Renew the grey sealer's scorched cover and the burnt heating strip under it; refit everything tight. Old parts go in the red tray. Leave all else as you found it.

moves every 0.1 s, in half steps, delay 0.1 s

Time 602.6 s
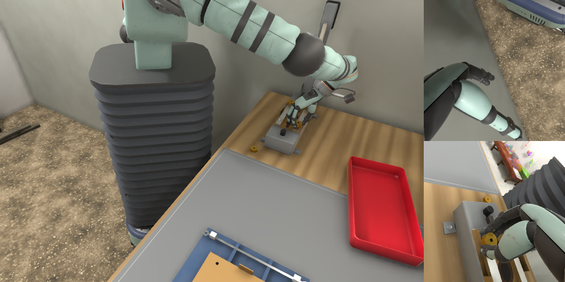C539 R575630436500600500401500489019t513523604i521554605m505557606e550557397 L419715564428567518431429487081t513510603i518411604m503411605e421599540

R499496503500578500500t499497500i500502500m500502500
R498498501500598500500t500496500i500502500m500503500e475498437
R497498499500606500500t500498500i499502500
R499496498502608499500t500499500
R499496498502608499500t500499500i499502500
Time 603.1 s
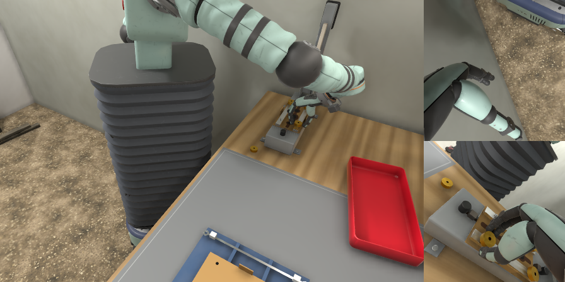C539 R575630437500600499425501566026t512520604i521558605m505560606e545557384 L419715564428567518431429487081t513510603i518411604m503411605e421599540

R497496499502610499500m500500499e452484425
R497498499502610499500m500499499
R497498499500608500500
R498498501500598500500
R497496503502582499500e484480478
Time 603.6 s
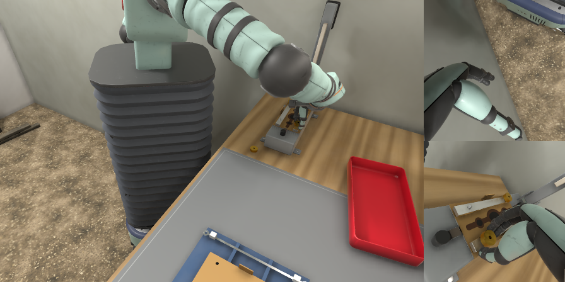C539 R575630436499600498518502598027t512519604i520559605m505560605e533552366 L419715564428567518431429487081t513510603i518411604m503411605e420599540

R494496506504576499500e461532477
R496498506502586499500e437582483
R500498500499602498500
R503496497499610496500
R503496497499612496500
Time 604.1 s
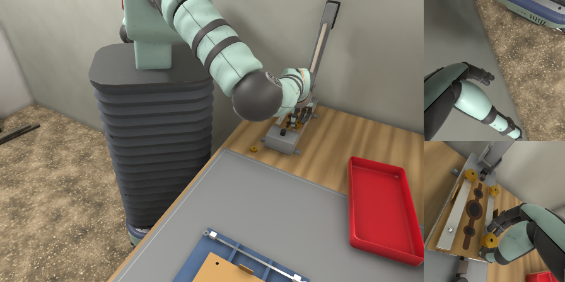C539 R574630437499600500585501552027t512519604i520559605m505560605e522563362 L419715564428567518431429487081t513510603i518411604m503411605e421599540

R504498499497612499500
R502498499497608499500
R500498500496594499500e482586592
R498498501496574499500
R498500501496542501500
